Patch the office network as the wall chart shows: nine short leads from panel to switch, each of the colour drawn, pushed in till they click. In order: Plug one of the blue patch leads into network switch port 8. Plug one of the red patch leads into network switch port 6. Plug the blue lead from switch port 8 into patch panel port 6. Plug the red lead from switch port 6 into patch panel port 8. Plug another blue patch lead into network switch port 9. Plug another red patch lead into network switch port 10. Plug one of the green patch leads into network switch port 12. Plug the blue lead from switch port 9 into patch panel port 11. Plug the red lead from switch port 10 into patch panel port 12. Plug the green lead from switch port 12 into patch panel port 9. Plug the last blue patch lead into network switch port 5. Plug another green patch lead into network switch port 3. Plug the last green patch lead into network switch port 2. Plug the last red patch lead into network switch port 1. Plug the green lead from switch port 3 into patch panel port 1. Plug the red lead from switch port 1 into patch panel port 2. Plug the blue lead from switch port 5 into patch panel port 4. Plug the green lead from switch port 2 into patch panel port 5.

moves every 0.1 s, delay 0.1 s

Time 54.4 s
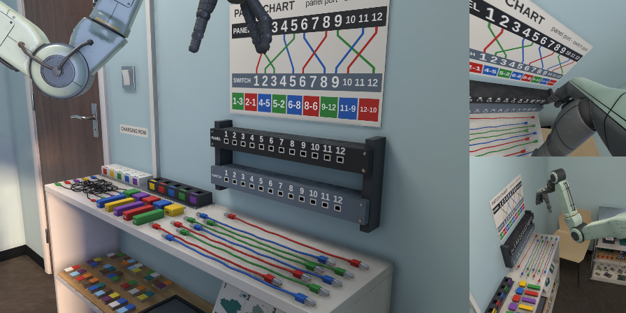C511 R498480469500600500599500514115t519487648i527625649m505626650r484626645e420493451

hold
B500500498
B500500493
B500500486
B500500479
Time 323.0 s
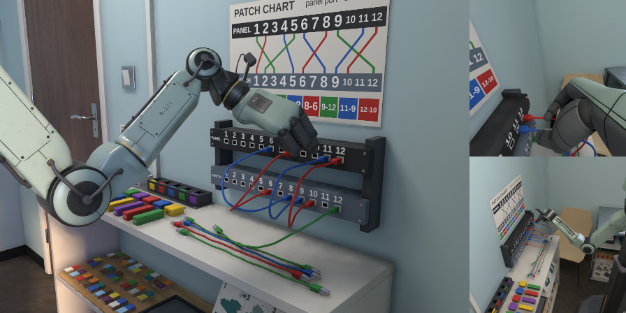C511 R531531463553576538561498420010t520535649i521576650m508552589r486549579e430545418

R438504519490477507500
R440507523489474506500
R443509528488471506500
R448512534487467506500
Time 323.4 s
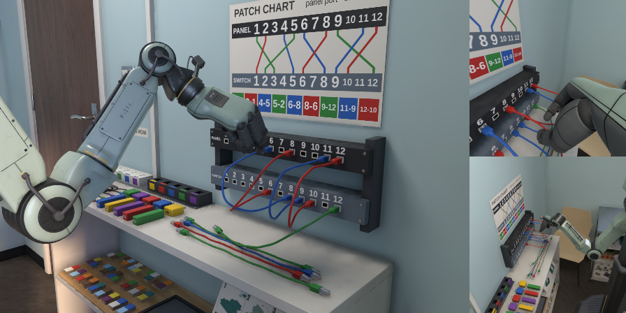C511 R504534473531586541586493449008t520537648i521575650m508552589r486549579e419550415

R455516540486465506500
R466523544485464505500
R478532547485463504500
R491543545487466503500
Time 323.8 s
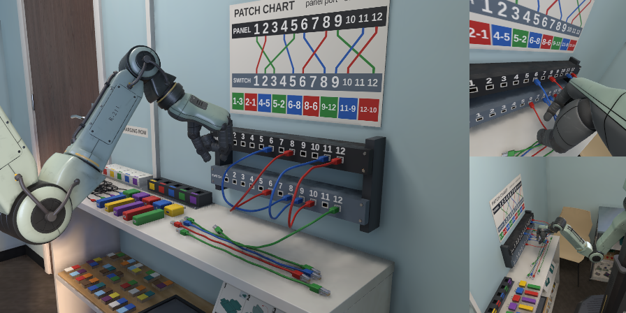C511 R487545492505596529600494502008t520537648i521575650m508552589r486549579e417550417

R502552538489470502500
R508561524491476501500
R511566510494483501500
R511559497497489501500
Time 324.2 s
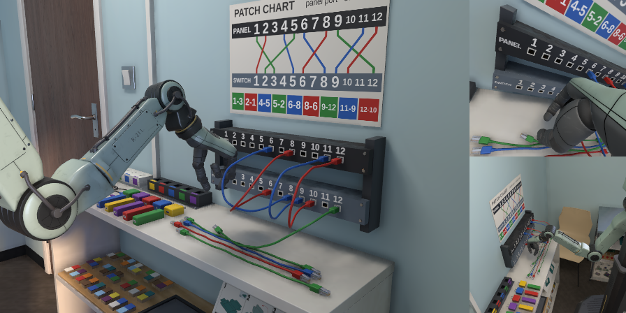C511 R489570502495599514593500538008t520537648i521575650m508552589r486549579e418549417

R511546488499494500500
R509528487
R507514489
R504505494
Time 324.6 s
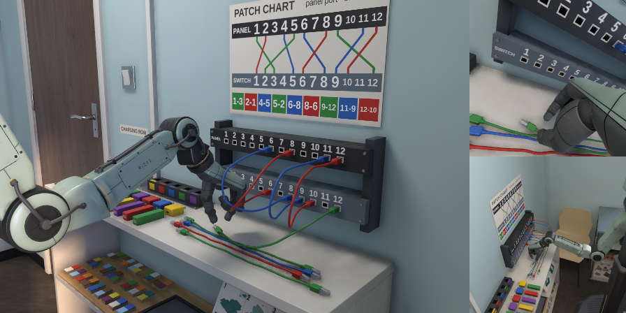C511 R493583498494599513590500543008t520537648i521575650m508552589r486549579e417551411

hold
hold
hold
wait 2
R500501500e499493499
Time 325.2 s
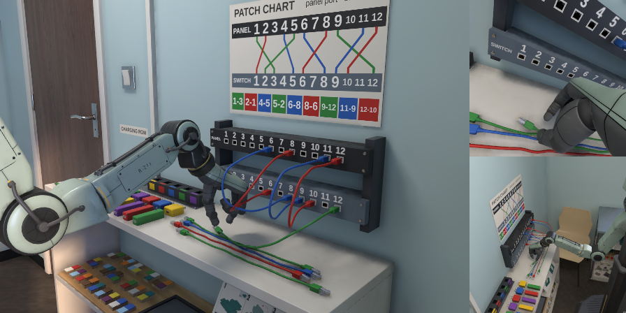C511 R494584497494599513591500542008t520537648i521575650m508552589r486549579e417552411

Re498487497
Re498485497
Re498485497
Re498483497
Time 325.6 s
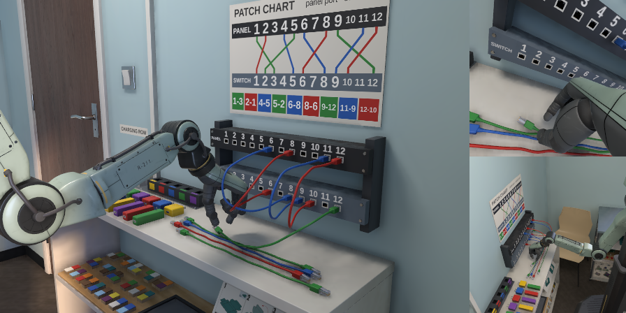C511 R494584497494599512591500542008t520537648i521575650m508552589r486549579e416546410

Re498483497
R500499500e498485498
Re499488498
hold
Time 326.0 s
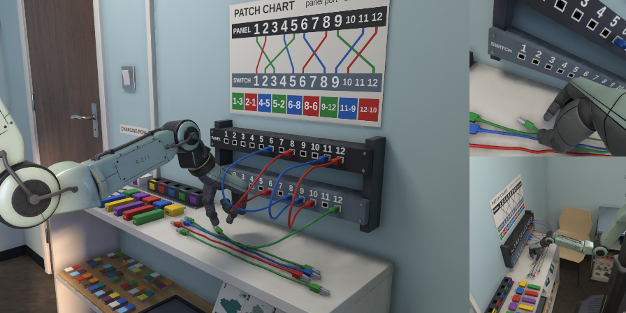C511 R494584497494599513591500542008t520537648i521575650m508552589r486549579e415539409

Re500496499
hold
hold
hold
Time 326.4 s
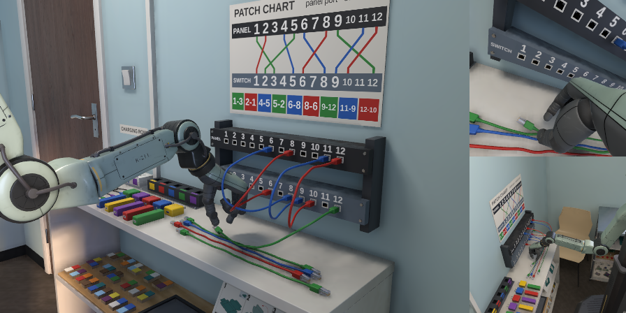C511 R494584497494599513591500542008t520537648i521575650m508552589r486549579e415538409

hold
R494502503498500503500t500497500i500503500
R487504506497499506500t500494500i499506500
R482506508496499509500
R479507509495499511500
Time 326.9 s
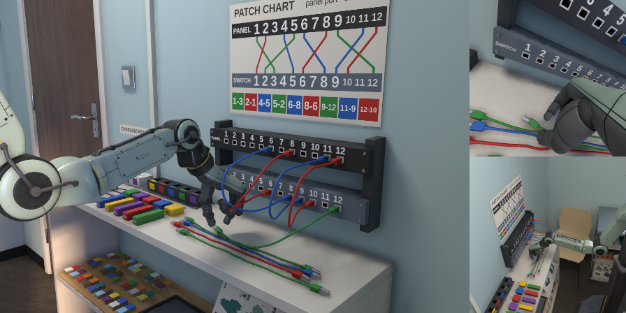C511 R491585498489599510590505543012t519534648i521578650m508552589r486549579e416537410

R480506509495500510500
R484506507496500508500
R491508503
R497509501
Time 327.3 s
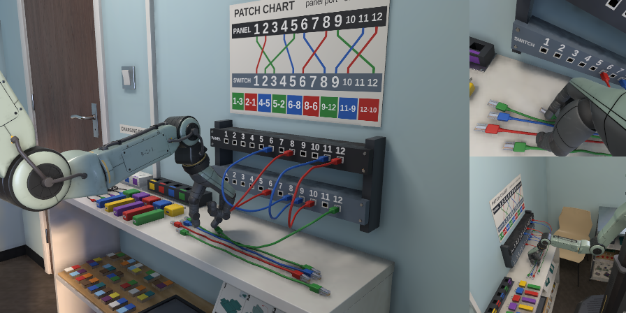C511 R481589502475597503588522542017t519531648i520581650m508552589r486549579e418535416

R499506500500500501500
R499503499
R497502496
R495502494
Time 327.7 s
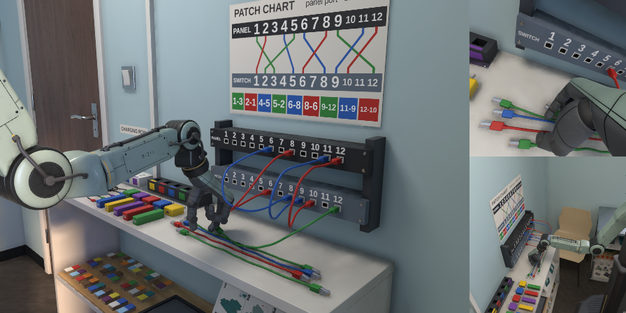C511 R481590502474596503588522542017t519531648i520581650m508552589r486549579e417535415

R493502493
R493502492
R494502492
R495501494
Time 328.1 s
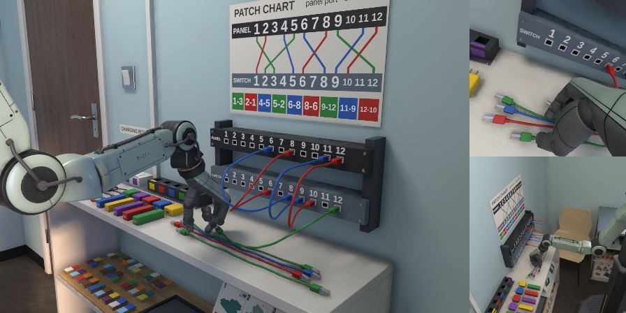C511 R478590499474597504588522542017t519531648i520581650m508552589r486549579e415537412

R496496496
R499491498
R508490499501500497500
R517492499503500493500
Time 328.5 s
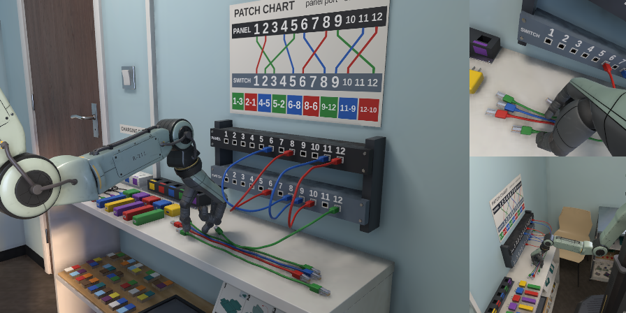C511 R478588498474597504588522542017t519531648i520581650m508552589r486549579e415537412

R525493498504500491500
R530491497505500489500
R528492497505500490500
R521494498504500492500
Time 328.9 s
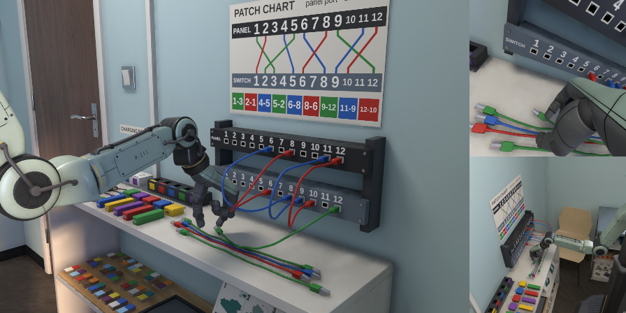C511 R490585497488599509590506543017t519531648i520581650m508552589r486549579e415538410

R511497499503500495500
hold
R500500500
hold
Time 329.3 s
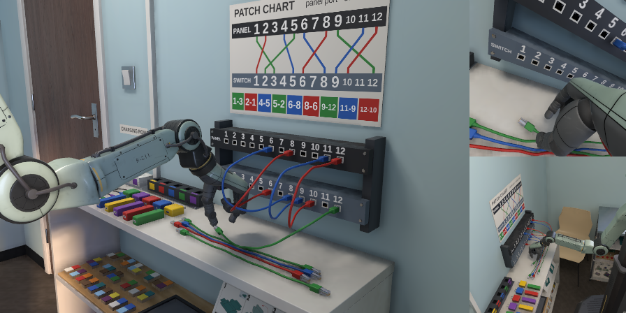C511 R494583497494599513590500544017t519531648i520581650m508552589r486549579e415538409

Rt500501500i500497500
R498502501500501500500t500504500i501494500
R496503502
R495503503499502500500t500504500i501494500
R494503504499503500500t500503500
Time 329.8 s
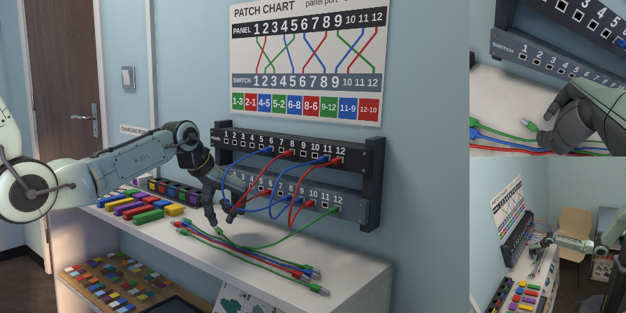C511 R493585498494599512591500542010t520535648i521575650m508552589r486549579e415538409

R494504504500503500500t500503500
R494505504500502500500t500503500
R494504503500502500500t500501500i500498499
R495503503t500501500i500497499m500500498r500500498
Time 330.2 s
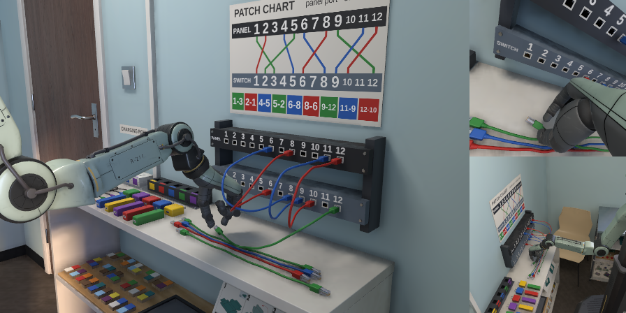C511 R490586500495599513592500538006t520538648i521573650m508552589r486549579e413538410

R497505503t500502500i500501500m500500501r500500501
R499507503i500499500m499500500r501500500
R502506503i500499500m500500498r500500498
R505505503i500501500m500500501r500500501
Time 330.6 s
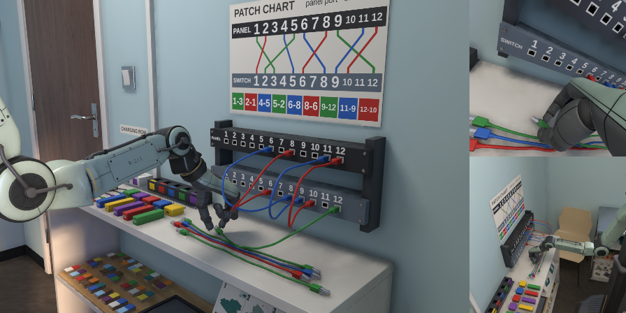C511 R490589501495599512592500538003t520539648i521571650m508552589r487549579e413538410

R505505502m500500501r500500501
R504505501i500503500
R503506501
R502507501
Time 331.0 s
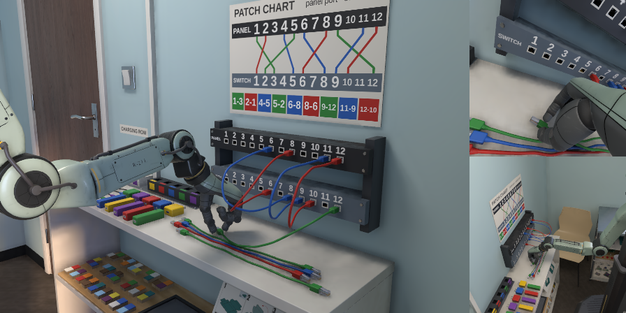C511 R492591502495599512592500538004t520539648i521573650m508552590r487549580e414537411

R501506500
R501504500i500500501
R500505500
hold
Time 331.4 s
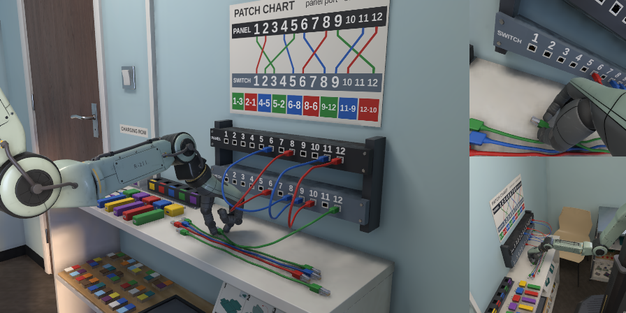C511 R492592502495599513592500538005t520538649i522573650m508552590r487549580e415537412

R500503499t500504499i500497499m500500499r500500499
R500502499m500500497r500500497
Ri500498499
Rt500503500m500500497r500500497
Ri500499500m500500497
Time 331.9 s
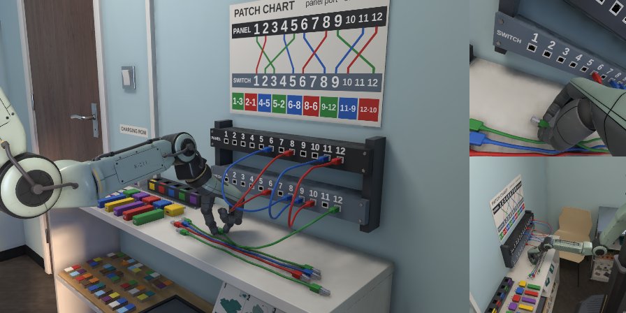C511 R492592502495599513592500538003t520540648i521571650m508552587r487549577e415537412

R500501500r500501498
Rt500504499i500497499
Rt500508498i501493498m500500498r500501498
Rt501512496i502489496m500500496r500500497
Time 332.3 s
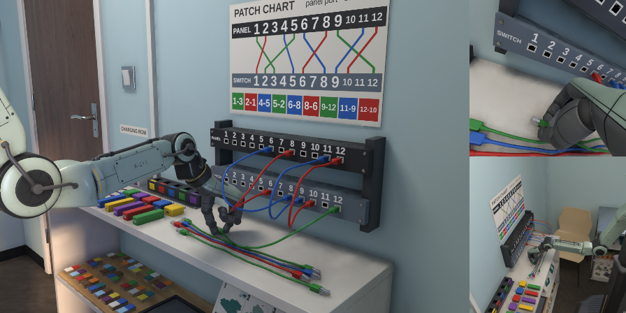C511 R492592502495599512592500538002t520541649i521571650m508553584r487550575e415537412

Rr500500497
Rt501512497m500500496r500501497
Rt501510497i501491497m500500496r500501497
Rt501511497i501489497r500501497
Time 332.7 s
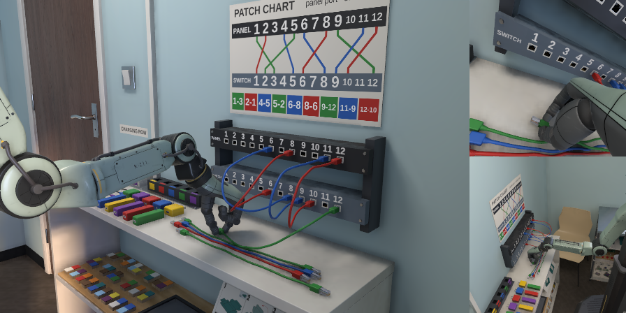C511 R492592502495599512592500538000t520542648i522570649m508553580r487550572e415537412

Rm500501497r499501497
R500499500
R499496499500501500500
R494491497500502499500t501509497i501491497
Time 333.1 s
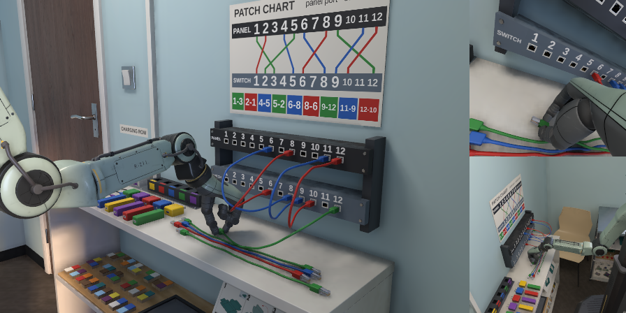C511 R492592502495599512592500538001t519542648i521571650m508554576r486551568e415537412

R487487493499504499500t501505499i501495499
R479485487498507498500t501504499i501496499
R472486480498510497500t501505498i501495498m500500501r500500501
R469488471498513496500t501507498i501493497
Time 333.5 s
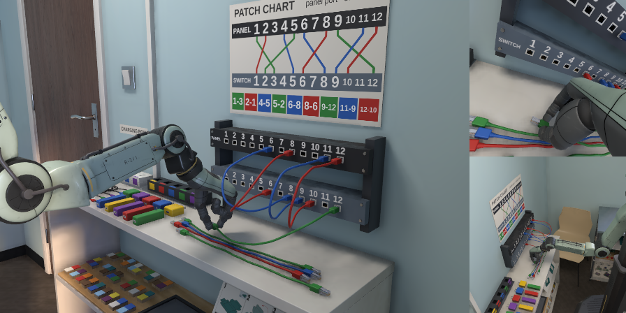C511 R485586497498599511595498530002t519542648i522571650m508554576r486552568e408540406

R472489463498515496500t502508498i501492497m500500499r501500500
R482492456498516496500t502509497i501491497m500500499r500500499
R494494452498516496500t502511497i501490497
R509496451499517497500i502489497
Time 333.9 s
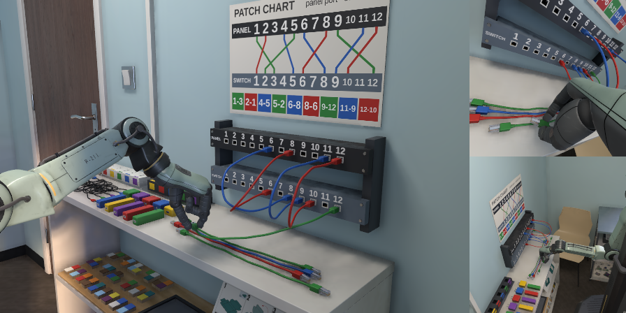C511 R476582480507599509599492508001t519542648i522571649m508554576r486552568e398543394

R521497453500517497500
R529494457501516497500
R533490461502516497500
R533482467503516497500
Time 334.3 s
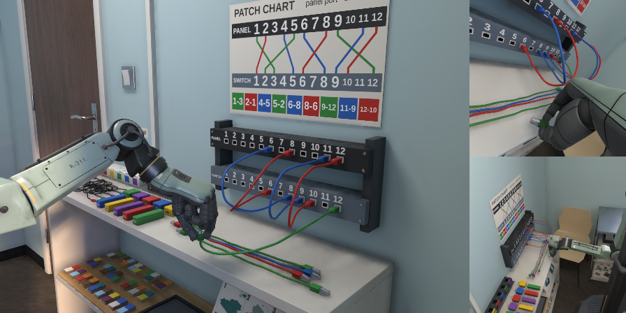C511 R485579461514599508598488484001t519543648i522571650m508554576r486552567e397544389

R530474473504516498500
R524465480505516498500
R516459486505516499500
R507455493505515500500
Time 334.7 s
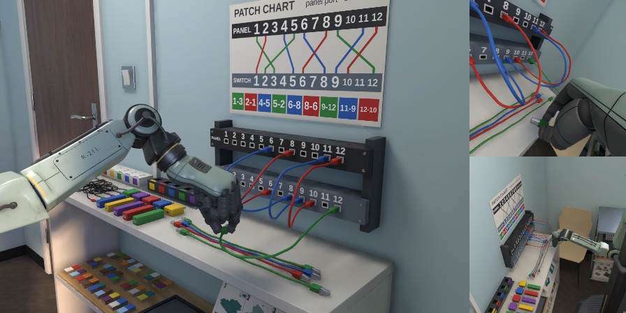C511 R497567450519598512591487460001t519543648i522571650m508554576r486552567e402543393

R500453499506514500500
R496454505507513501500
R495457508507512502500
R500466511505510503500
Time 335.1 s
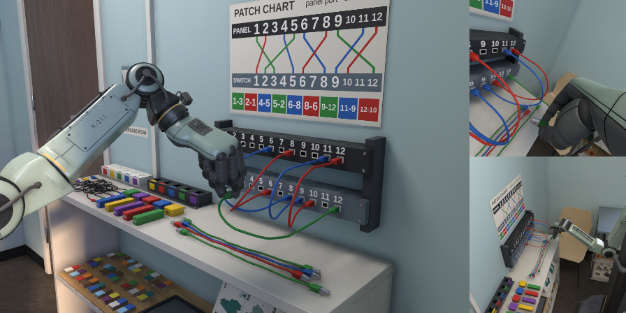C511 R497547451521596518581493441001t519543648i522571650m508554576r486552567e410540402

R508476513504508504500
R518486514502506504500t503509498i501491497
R526494514500504504500t502505499i500495498
R530498514499504505500t502503499i500496499m500500501r500500501
